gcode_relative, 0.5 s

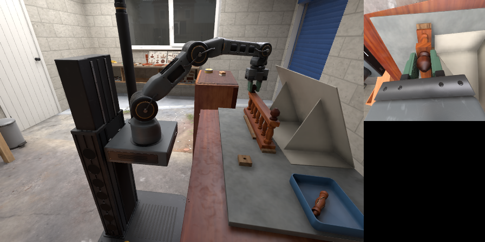R 580 241 160, 0 0 -100, 100 9 0, 28. Base. Camera 316 -665 398, -11 89 -44, 99 13 0

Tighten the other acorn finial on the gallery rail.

G91 G1 X-0.4 Y-1.9 Z-0.3 A-0.2 B0.1 C-3.1 S48.2
